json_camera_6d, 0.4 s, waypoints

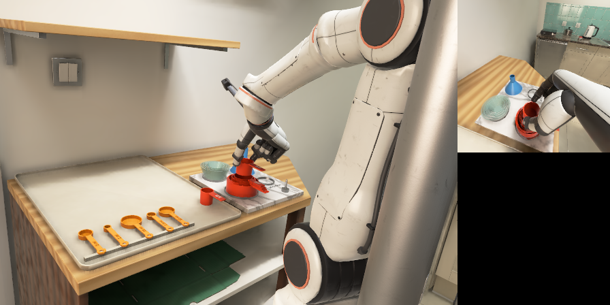R 53 18 1038, -39 69 60, 75 -14 65, 27, tips 21 32 177, 21 98 178, 9 63 91, -14 60 81, -31 59 74. Base. Camera 1328, 9 -95 -30
{"arm": {"position": [0.053, 0.018, 1.038], "rotation": [-0.531, -0.707, 0.468, 0.751, -0.137, 0.646], "gripper": 0.027, "thumb": [0.021, 0.032, 0.177], "index": [0.021, 0.098, 0.178], "middle": [0.009, 0.063, 0.091], "ring": [-0.014, 0.060, 0.081], "little": [-0.031, 0.059, 0.074]}, "base": [0.000, 0.000, 0.000]}

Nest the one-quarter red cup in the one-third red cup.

{"arm": {"position": [0.052, 0.019, 1.041], "rotation": [-0.531, -0.709, 0.464, 0.749, -0.136, 0.649], "gripper": 0.013, "thumb": [0.022, 0.042, 0.175], "index": [0.022, 0.090, 0.177], "middle": [0.009, 0.063, 0.092], "ring": [-0.015, 0.060, 0.081], "little": [-0.030, 0.059, 0.074]}, "base": [0.000, 0.000, 0.000]}
